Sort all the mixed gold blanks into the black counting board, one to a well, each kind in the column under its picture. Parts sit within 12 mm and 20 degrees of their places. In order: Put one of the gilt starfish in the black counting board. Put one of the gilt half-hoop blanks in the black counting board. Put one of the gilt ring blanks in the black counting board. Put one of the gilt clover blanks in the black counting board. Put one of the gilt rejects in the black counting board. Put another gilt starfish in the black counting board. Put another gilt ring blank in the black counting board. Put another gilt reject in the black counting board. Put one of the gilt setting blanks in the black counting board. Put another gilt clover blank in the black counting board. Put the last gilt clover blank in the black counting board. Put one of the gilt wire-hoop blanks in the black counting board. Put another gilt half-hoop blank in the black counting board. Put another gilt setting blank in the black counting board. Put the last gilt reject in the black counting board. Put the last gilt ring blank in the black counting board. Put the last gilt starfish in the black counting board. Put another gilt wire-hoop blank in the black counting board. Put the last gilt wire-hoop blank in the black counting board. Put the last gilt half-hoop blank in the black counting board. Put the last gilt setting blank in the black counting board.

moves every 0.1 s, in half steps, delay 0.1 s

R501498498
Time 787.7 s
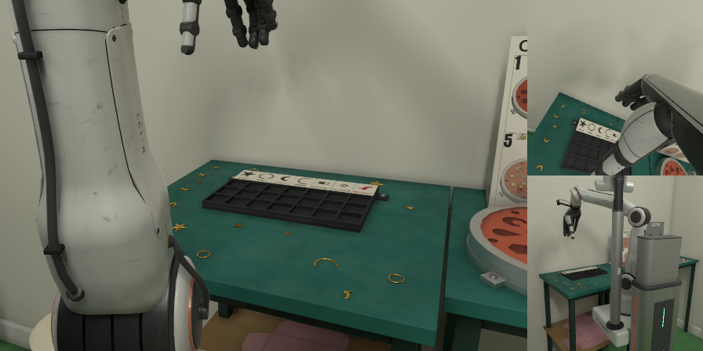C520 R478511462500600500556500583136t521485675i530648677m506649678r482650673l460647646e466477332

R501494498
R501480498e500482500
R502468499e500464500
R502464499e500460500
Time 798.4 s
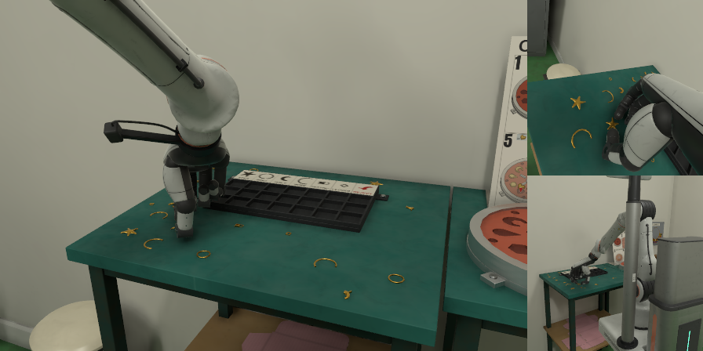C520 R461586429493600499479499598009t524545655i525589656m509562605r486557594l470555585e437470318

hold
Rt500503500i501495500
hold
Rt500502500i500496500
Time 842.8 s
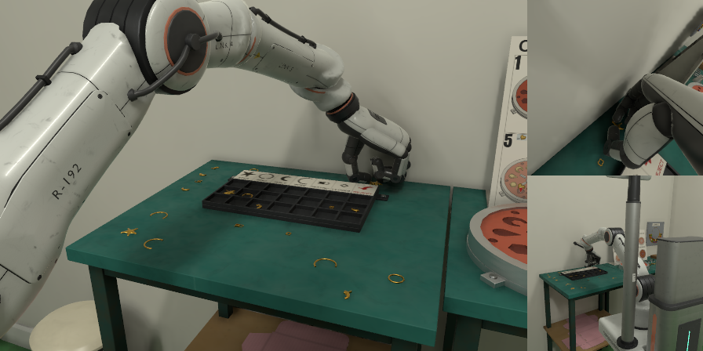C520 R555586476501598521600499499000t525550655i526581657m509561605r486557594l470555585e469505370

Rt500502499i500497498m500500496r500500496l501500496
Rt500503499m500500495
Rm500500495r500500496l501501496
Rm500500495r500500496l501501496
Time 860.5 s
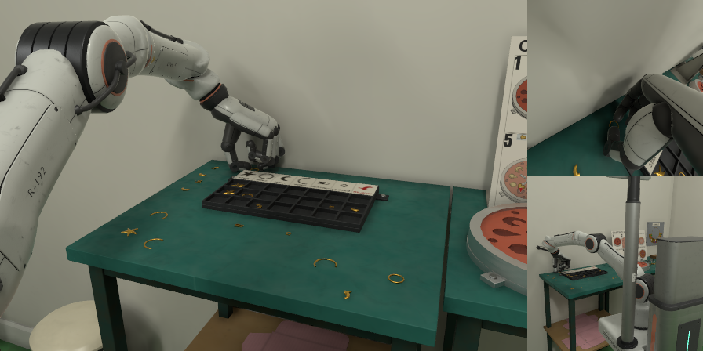C520 R491587500501600507599499510002t524549654i525583656m509562600r486558588l470557580e444513385

R500482494
R505472480500490500500m500500499
R513468462501482502500
R518474442502478501500
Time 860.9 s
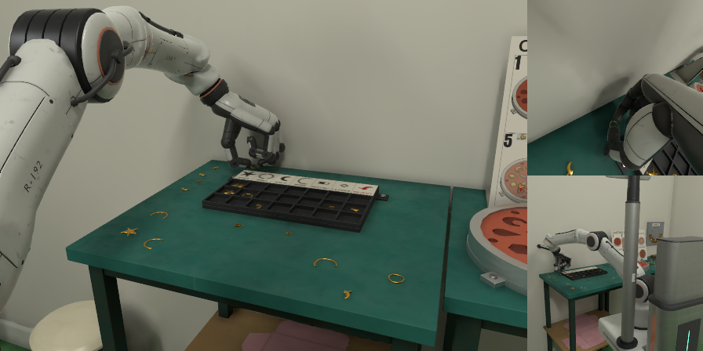C520 R491583497500600506599499515002t524549654i525583656m509562599r486558588l470557580e444510382

R520488427502474499500
R518496417500470500500
R512498412501466502500
R505498416501466502500
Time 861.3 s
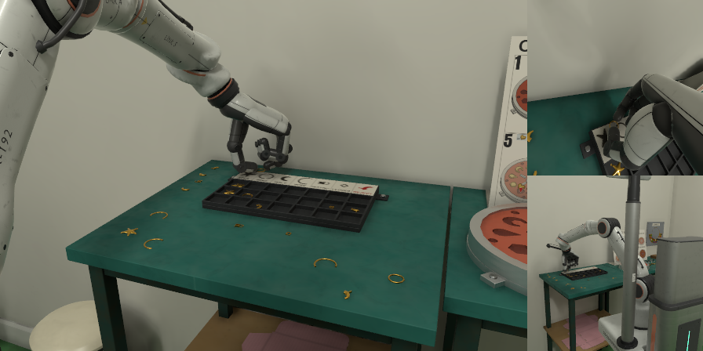C520 R495581479498600507592499539002t524549654i525583656m509562599r486558588l470557580e445487361

R496498431500466500500
R491498449500470500500
R490498461500476500500
R492500475498484501500
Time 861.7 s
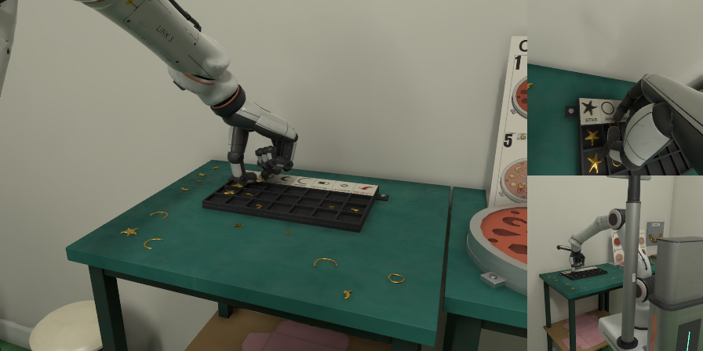C520 R493581468497600507581498559002t524549654i525583656m509562599r486558588l470557580e444479347

R497504488499492502500
R501506496
hold
hold
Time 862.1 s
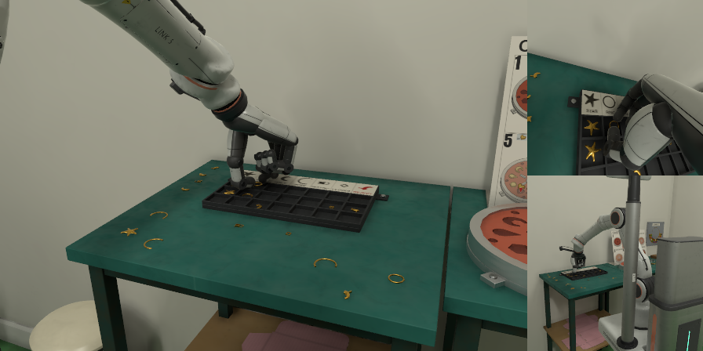C520 R493583466496600506578499562002t524549654i525583656m509562599r486558588l470557580e444479346

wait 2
R499498498m500500501
Rt500501500i500499500m500500501
R498498499t500499500i500501500m500500499
Rt500498500i500502500m500500499
Rt500497500i500503500
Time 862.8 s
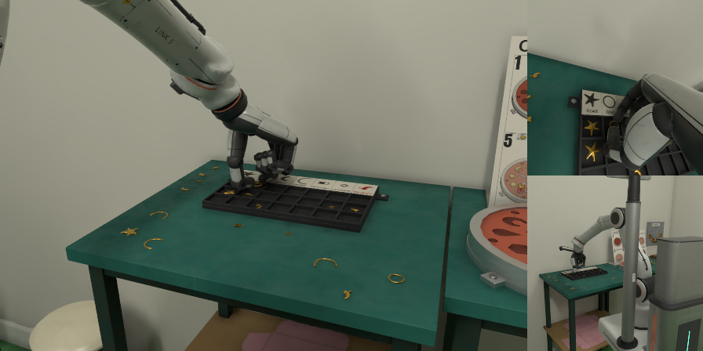C520 R493582467496600506579499562003t524549655i526584656m509562599r486558588l470557580e444479347

Rt500496500i499505500m500500503r500500502l500500502
Rr500500503
R501496498m500500503l500500502
Rm500500503r500499502l501499502
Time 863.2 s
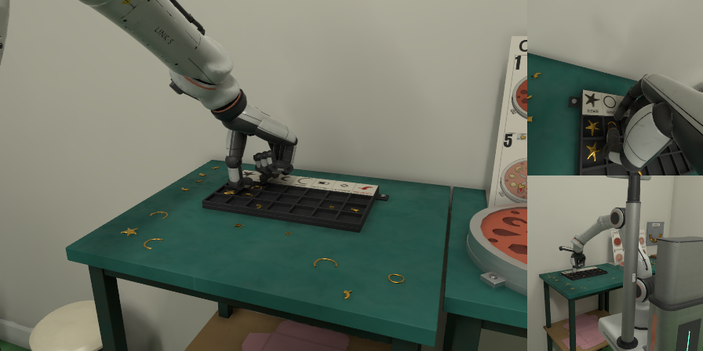C520 R493582467496600506579499562009t524545655i525589656m509562602r486558591l469557582e444479347

Ri500501500r500499502
Rm500500502
Rm500500502r500500501l500500501
Rr500500501
hold
R499496498
hold
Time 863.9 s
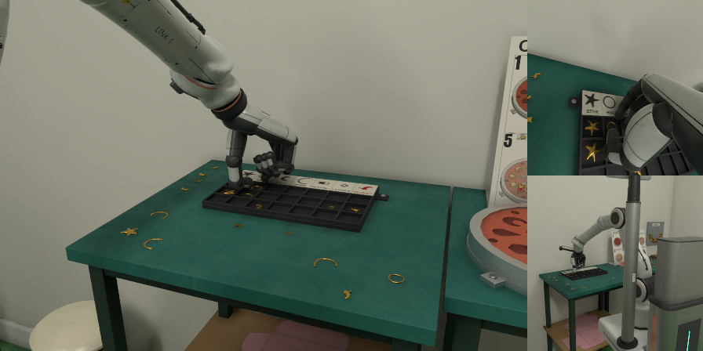C520 R493582467496600506579499562010t524544655i525590656m509561605r486557593l469556584e444479347

hold
hold
R501492498t500502500i500497500
R498484501500502500500t500502499i500498499
R486480516502512499500t500502500i500498500
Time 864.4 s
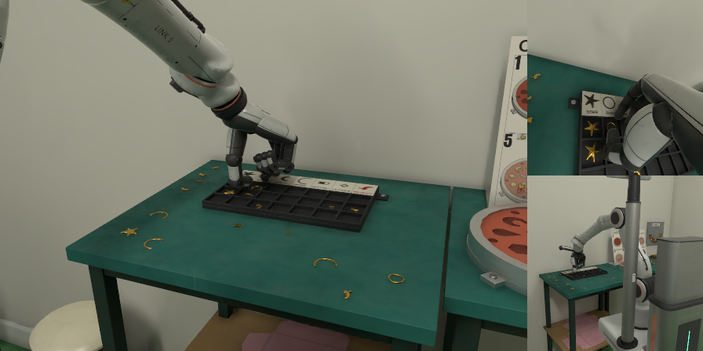C520 R493581467496600506579499561008t524545654i525588656m509561605r486557594l470556584e444479346

R469484539502524499500t500501500
R450492563502536501500t501503499i501497499m500500497r500500497l501500498
R439498576502542501500t500499500i500499500m500501500r499500500l501500500
R435504583502546501500t500502499i500497499m500500499r500500499l500500499
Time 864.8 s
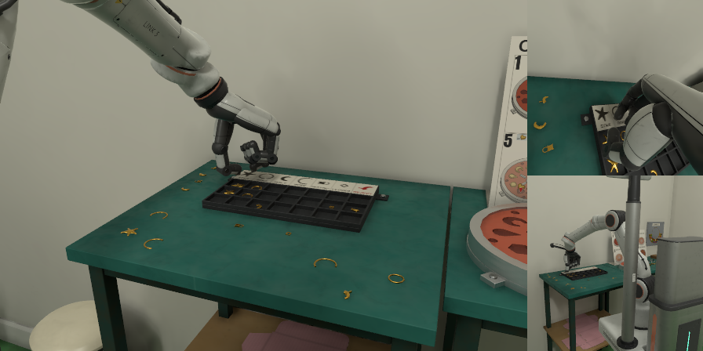C520 R483578479497600509592499540005t525547654i525586656m509561603r486557592l470556583e441484358

R437508583504548501500t500499501i500501501m499500502r500500502l500500502
R444510572504544499500l500500501
R450510563504538499500
R460512552502534499500
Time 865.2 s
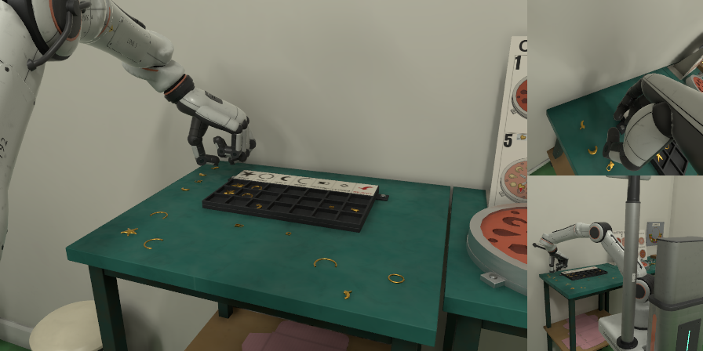C520 R473580494500599512599499511006t525547654i526587657m508561605r486557594l470556585e437497373

R469516541502530501500
R476520529502524501500
R488512511
hold
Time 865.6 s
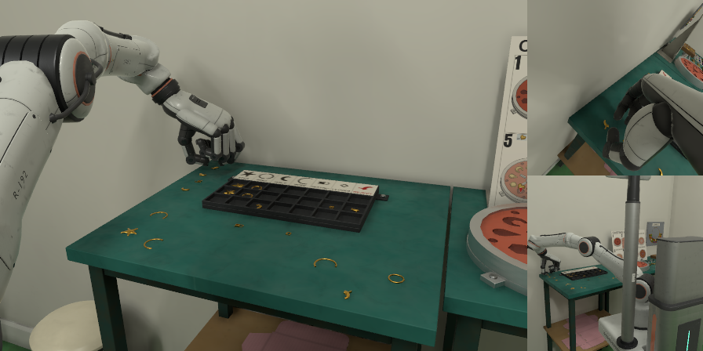C520 R466584502502599513599499490006t525547655i526587657m508561605r486557594l470556585e433516387

hold
hold
R504504509500502500500
R509510518502504499500
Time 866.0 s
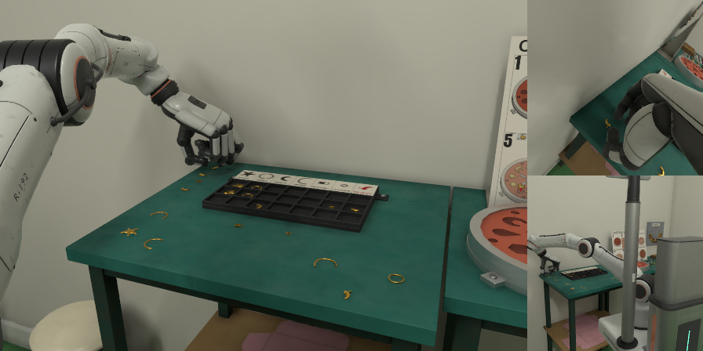C520 R466584503502599514600499490006t525547655i526587657m508561605r486557594l470556585e433518388

R507518513500504500500
R503512503
hold
Ri499500500
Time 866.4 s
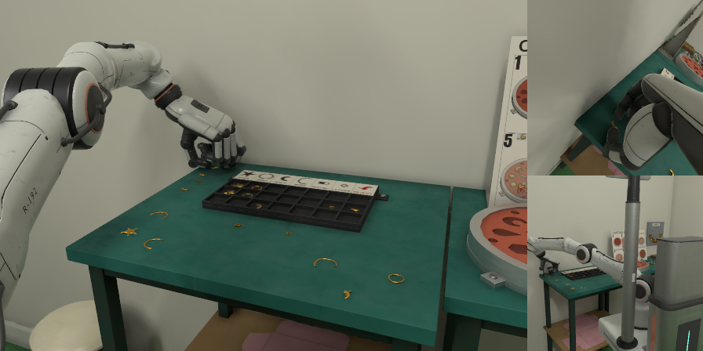C520 R467587505503599514599499488006t524547654i525587657m508561605r486557594l470556585e433526392

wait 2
Rt500504500i500495500
R501502496
Rt500504500
Rt500503500i501495500
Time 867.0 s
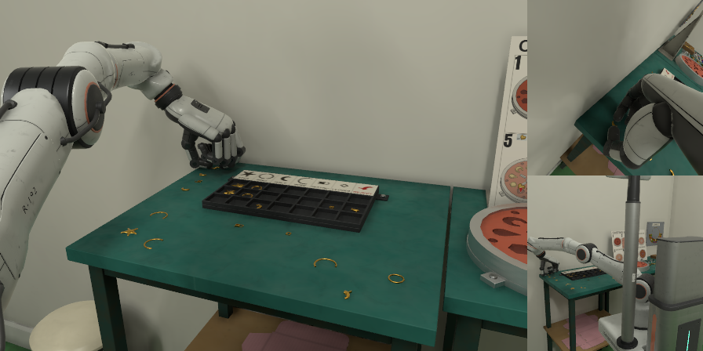C520 R468587505503599514599499488001t525550654i525584657m508561605r486557594l470556585e433526392

hold
R499504498t500502500i501495500
Rt500503500i500495500
hold
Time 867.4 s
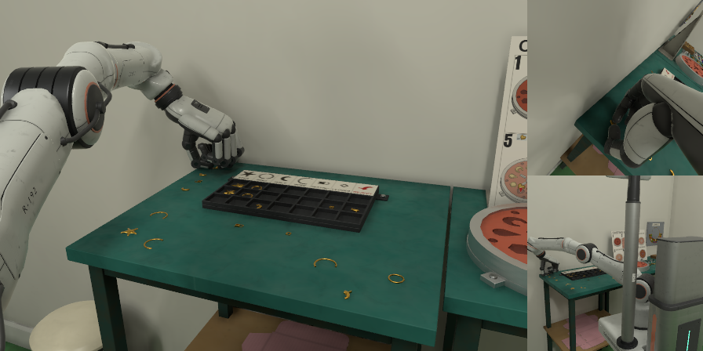C520 R468587506503599514599499488000t524553654i526579657m508561605r486557594l470556585e433526392

R499504496t500499500i500499500
Rt501502499i501497498m500501497r500501496l501500497
Rm501500495r500500496l501501496
Rt500503499i500496498r500500496
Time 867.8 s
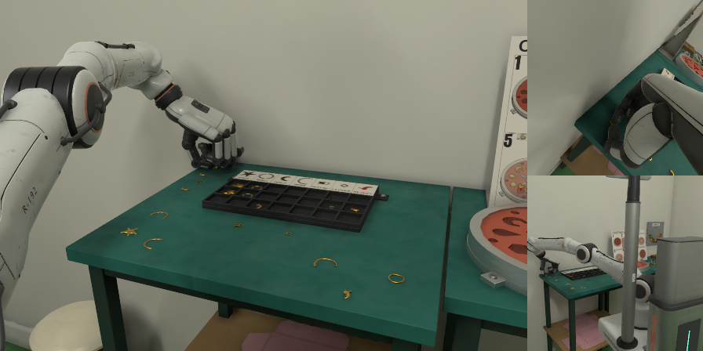C520 R468587505503599514599499488000t525553654i527579656m509562603r486558592l470556583e433526392

Rm500500495r500500496l501501496
hold
Rm500500496r500501496l500501497
R499494498m500500496r500501496l500501497
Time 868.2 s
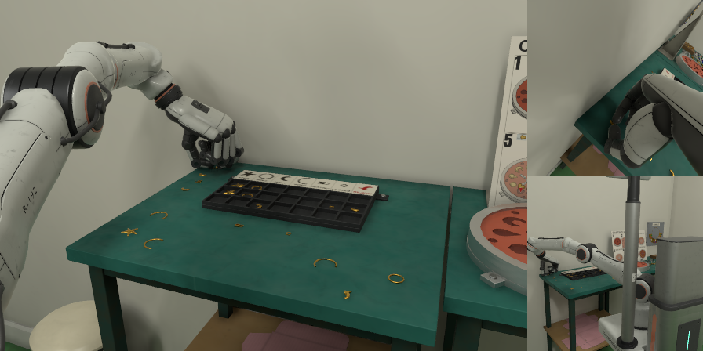C520 R468587505503599514599499488000t524553654i526579656m509562597r486557587l470557578e433526392

R499490496
R508484492500498500500m500501497r499501497l500501497
R524478481500494500500t501504498m500501497
R548476469500492500500m500501498r499502498
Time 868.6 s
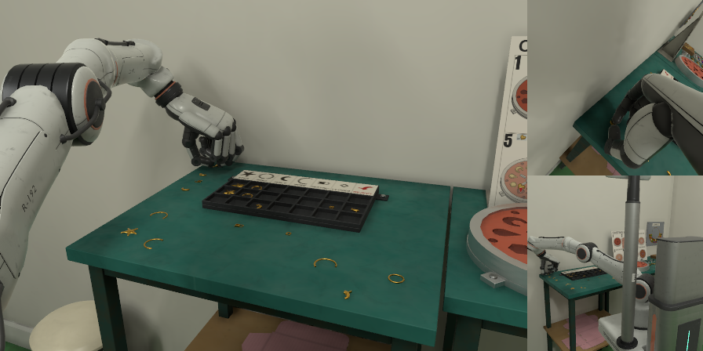C520 R469585505502599513599499489000t524552655i526578656m509562593r486559583l469558575e433525391

R569478455500490500500
R586486442498490501500
R597492436498488501500
R601496435498486501500
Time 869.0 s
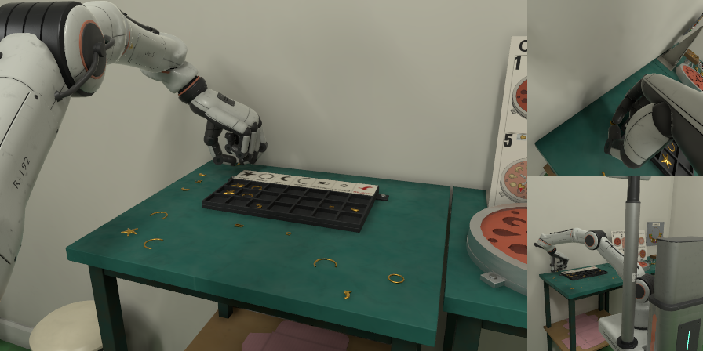C520 R484582495501599512600499497000t524552655i526578656m509563592r485560582l469559574e439508382

R601496435500486500500
R601496435500486500500
R601496435498484499500
R601496435498484499500
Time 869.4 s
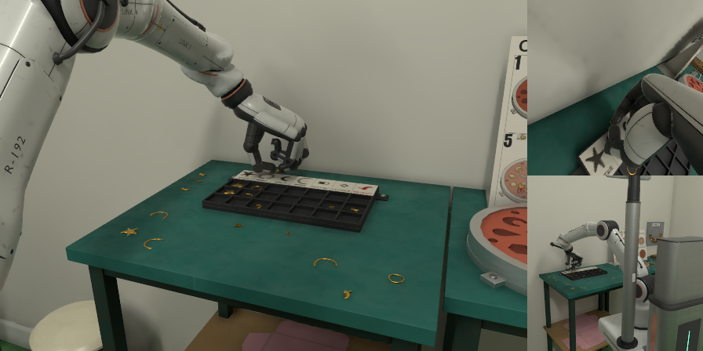C520 R509582479499599511599500511000t524552655i526578656m509563592r485560582l469559574e450493367

R603498434498484499500
R601496435498484499500
R601496435499484498500
R592496433499484498500
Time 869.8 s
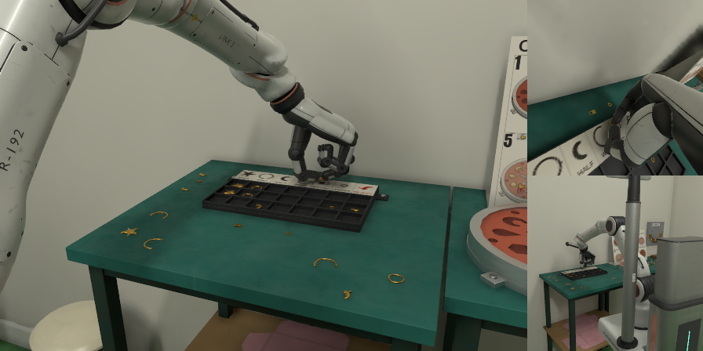C520 R531582465498600509597500524000t524552655i526578656m509563592r485560582l469559574e457488358

R574498433499486498500
R546498437499488498500
R516498442499490498500i501498500
R496496453499492498500
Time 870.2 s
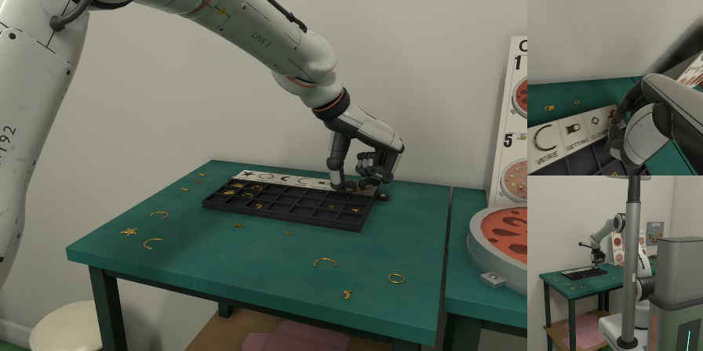C520 R542582453498600508595499533000t524552655i526578656m509563592r485560582l469559574e460485351

R488496462498492499500
R490502476
R495510489498498501500
R499510496
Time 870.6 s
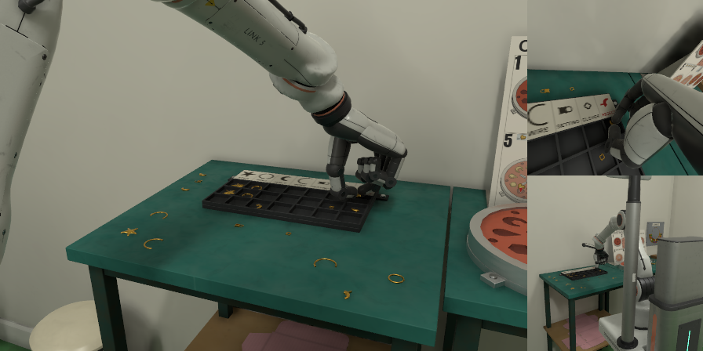C520 R540582446498600507593499537000t524553654i527578657m509563592r485560582l469559574e458481345

R499504498
hold
hold
R500498500t500502499i500498499
Rt500499500i500499500
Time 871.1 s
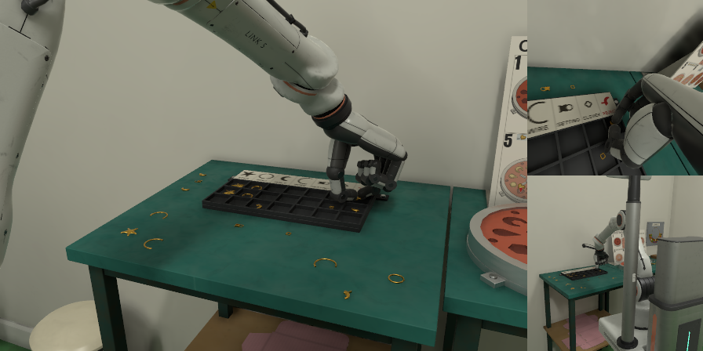C520 R540583446498600507593499537000t524553654i527578657m509563592r485560582l469559574e458481345

R500496500i500501500
Rt500498500i500502500
Rt500497500i500503500
Rt500496500i499506500m500499505r500498503l500499502
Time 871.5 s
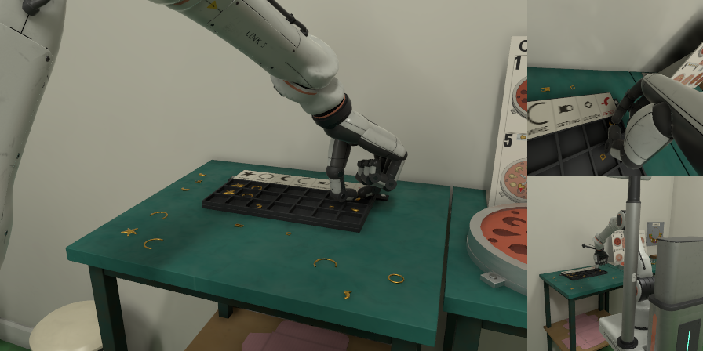C520 R540583447498600507593499537000t524551654i527580657m509563592r485560582l469559574e458482345

Rt500498500i499506500m500499506r500497504
Ri499506500l500499502
R502496499t501499501i499506501m500500502r500500503l501500502
R502490499t500497501i498508501m500500503r500500503l500500504
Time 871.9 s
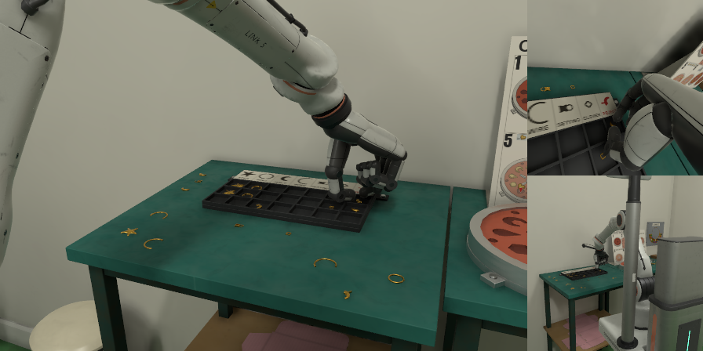C520 R540583447498600507593499537003t524549654i526585656m509562597r486557585l469557576e458481345

R499486502502502499500i499503500m500500506
R487482522504512501500i499500500m500500506r500498504
R475484546505526503500i500497500m500500503r500500503l501500502
R461492574507536502500m500500502r500500503l501500502
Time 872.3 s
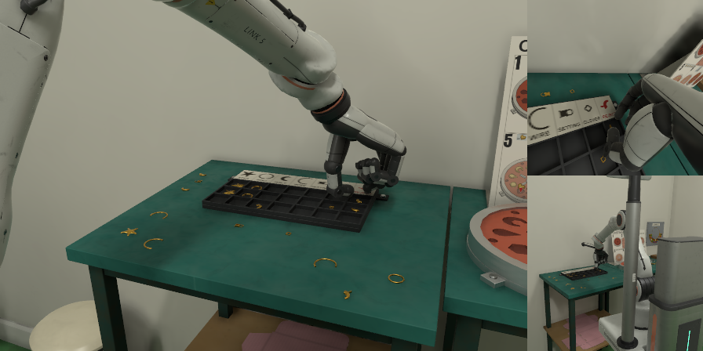C520 R539580450498600509595499531007t524546655i525589657m509562603r486556590l469558580e457483348

R452498593509542502500m499500502r500500503l501500502
R450498596510544499500r500500503l500499502
R456500586510544499500
R464508567510538499500r500501501
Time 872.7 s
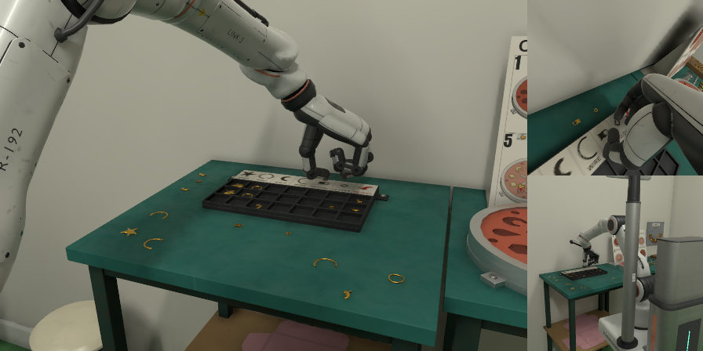C520 R529579470501599517600499499007t524546655i525587657m509561605r486556593l469557583e456493364

R474514544508530498500l501499501
R487510522504518499500
Rl501499501
hold
